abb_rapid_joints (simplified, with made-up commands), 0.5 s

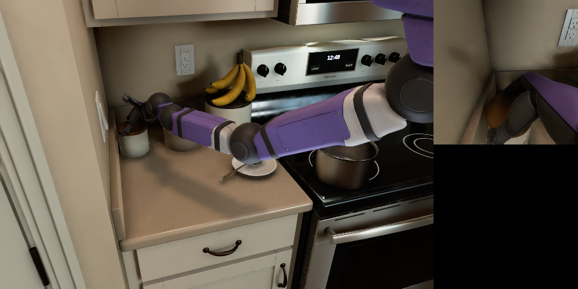R joints 54 50 47 18 -38 47, 453 -699 101, 60 -30 -75, -31 -94 13, 84, tips 16 -5 122, 21 87 123, 6 100 123, -12 109 117, -28 100 99. Torso joints 392. Base. Camera 448 371 606, -25 -83 -50, -96 29 0
MoveAbsJ [54.0,50.3,47.2,17.6,-38.3,47.3], v10, fine, tool0;
g_MoveTo 83.5;
Set_thumb [15.5,-5.0,122.0];
Set_index [21.2,87.4,123.0];
Set_middle [5.6,99.6,122.8];
Set_ring [-12.4,109.4,117.4];
Set_little [-28.0,99.9,99.3];
Set_torso [392.4];
Set_base [0.0,0.0,0.0];

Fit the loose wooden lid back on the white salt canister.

MoveAbsJ [54.2,50.4,46.6,17.1,-38.4,47.7], v10, fine, tool0;
g_MoveTo 93.1;
Set_thumb [12.5,-19.4,116.7];
Set_index [21.3,113.0,113.8];
Set_middle [3.6,116.8,116.2];
Set_ring [-12.4,114.2,114.3];
Set_little [-28.0,109.1,92.2];
Set_base [-0.1,0.0,0.0];
